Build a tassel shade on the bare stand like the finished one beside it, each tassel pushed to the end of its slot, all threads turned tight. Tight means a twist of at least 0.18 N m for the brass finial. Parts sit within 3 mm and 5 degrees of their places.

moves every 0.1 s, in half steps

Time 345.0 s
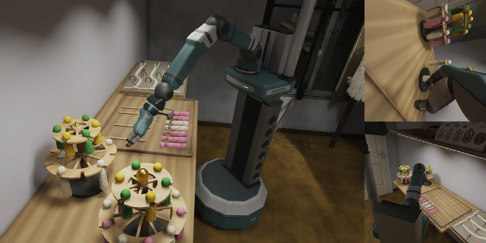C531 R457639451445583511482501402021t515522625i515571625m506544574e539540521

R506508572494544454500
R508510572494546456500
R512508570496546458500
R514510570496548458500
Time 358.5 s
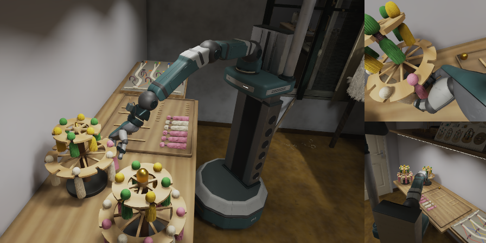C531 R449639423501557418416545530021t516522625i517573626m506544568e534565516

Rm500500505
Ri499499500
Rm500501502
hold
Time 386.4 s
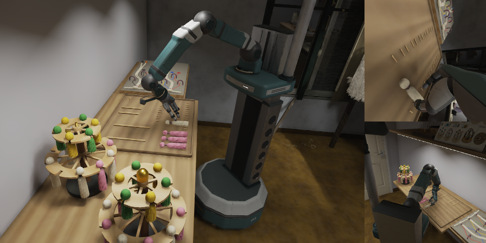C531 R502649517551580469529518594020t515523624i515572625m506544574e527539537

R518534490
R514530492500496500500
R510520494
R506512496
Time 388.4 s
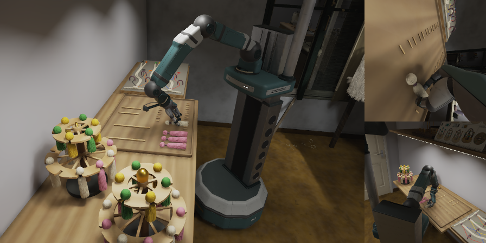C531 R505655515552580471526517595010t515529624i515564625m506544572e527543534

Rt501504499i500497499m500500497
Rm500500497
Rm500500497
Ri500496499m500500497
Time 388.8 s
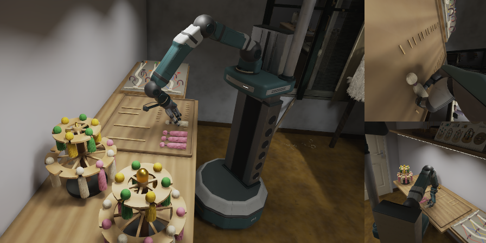C531 R505655515552580471526518595010t515529624i515565625m506544569e527543534

hold
R500494500t501508498i501492498m500500497
R500482500t501509498i502491498m500500497
R494464494496498504500
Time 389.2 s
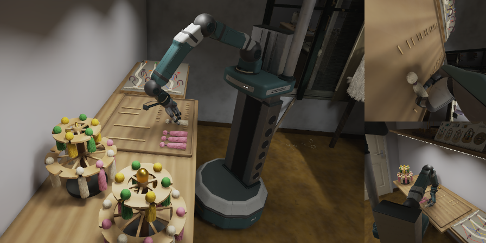C531 R505653515552580471526518595009t516530624i516564625m506544565e528542535

R480446482488492510500i501491498m500501497
R462438466478486518500
R442446450470480528500
R428462436464474534500
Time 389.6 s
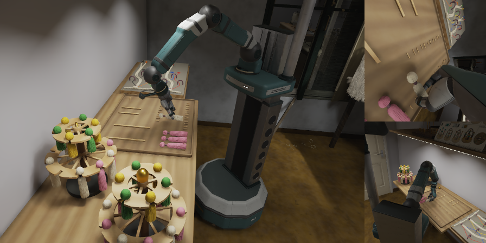C531 R496642507543582462511537592010t516530624i515564625m506545563e532532536

R420478430462472538500t501510497i502490497
R416490428464470540500t501512496i502487496
R416498426464470542500t501515496i503485496
R416498426466470544500t501517495i503483494
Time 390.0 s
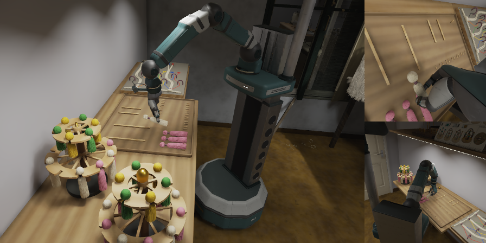C531 R478640491530581449479557579009t516531624i516564625m506545563e534530536

R418496424468470546500t501518494i503481493
R420492424470470548500t502520493i503478492
R420488422472468548500
R422484422474468550500
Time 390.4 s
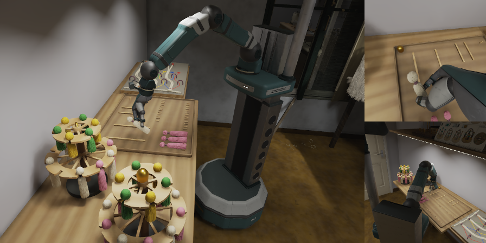C531 R461637475517577439443558558008t516531624i517564625m506545563e534533533

R424482424476470552500
R428484426478472554500
R432488428478472556500
R438502428480474558500
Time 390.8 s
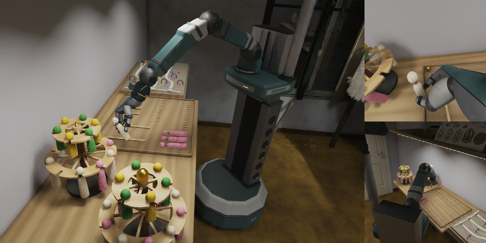C531 R446634459502571430415538536008t516531624i517564625m506545563e532538530

R442524426482474558500
R452530430486480546500
R464524440492488528500
R478510458494494512500
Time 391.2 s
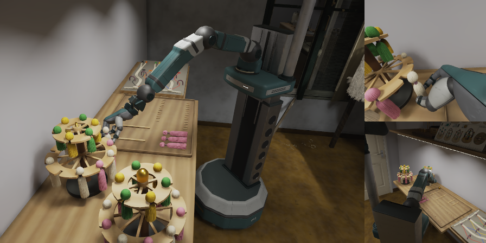C531 R437638445493565425404515522008t516531624i517564625m506545563e529553525

R492504480
R498502496498500502500t502517494i502481493
Rt501510497i500488496m500500499
Rt501507498i500491497
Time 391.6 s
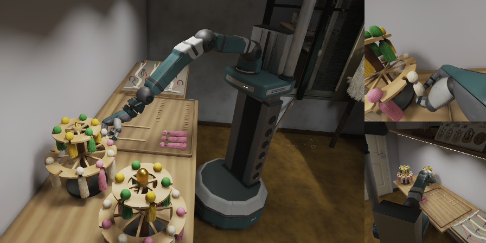C531 R436638444493564424403514521009t516531624i515564625m506545562e529556524

R500500496500500498500
R498500490502500496500
R496500484502500496500
R494500480502498496500
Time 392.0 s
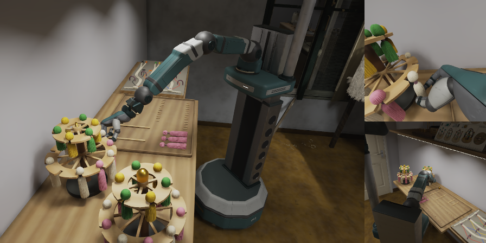C531 R436638441494565424404516521009t516530624i515564625m506545562e529558524

R492500476
R492500476
R496500478
R504500480498500498500
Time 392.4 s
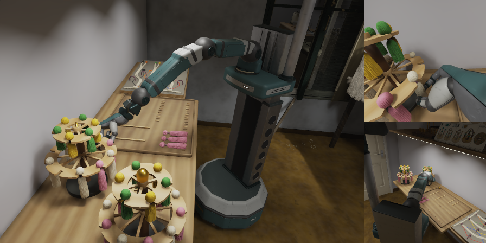C531 R435638436496565424404517520009t516530624i515564625m506545562e529564522

R514500482496502494500
R522500484494504492500
R526500484494504492500
R528500482492504492500
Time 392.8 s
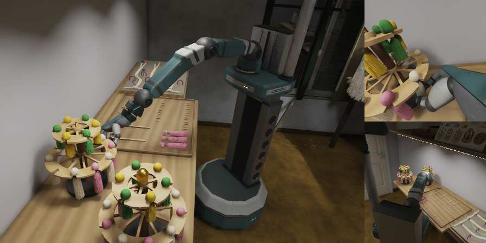C531 R439638433497563422405523522009t517530624i515564625m506545562e530563520

R528502480492506490500
R526502480490506492500
R524502478490506492500
R522502476490506494500
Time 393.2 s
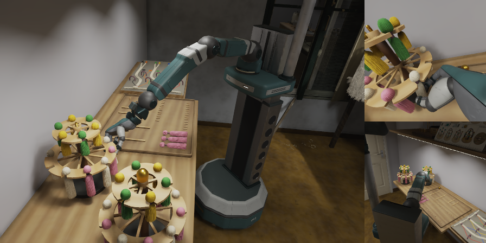C531 R445638428497557418408531524009t517530624i515564625m506545562e532561518

R520502478490504496500
R516502482492502498500
R508500488494502498500
R502500494
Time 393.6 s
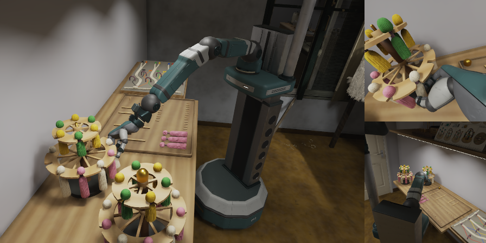C531 R447638425497553415409533524009t517530624i515564625m506545562e533562517

hold
hold
Rt499506499i501493499
Rt500502500i501498500
Rt500499500i500501500
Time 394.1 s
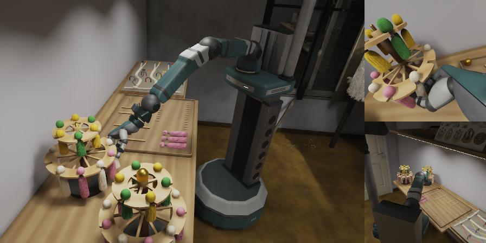C531 R447638425497553415409533524010t516530624i515565625m506545562e533562517

Rt501497500i500503500
Rt500495500i499504500
Rt500496500
Rm500499502
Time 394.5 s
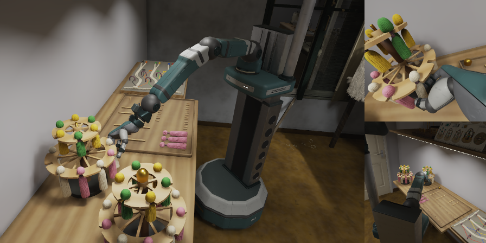C531 R447639425497553415409534524016t516525624i515569625m506545562e533562517

Rt499498500i500502500m500499507
Rt499498500m500499509
Rm500500508
Ri500501500m500500505
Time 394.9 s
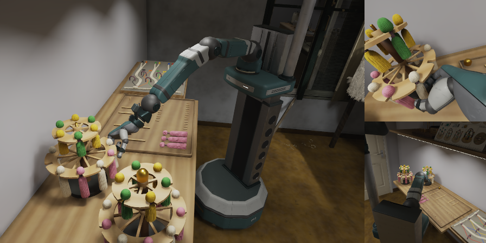C531 R447639425497553415409534524019t516523624i515571626m506543570e533562517

hold
Rm500500502
Rm500500502
hold
R502500502
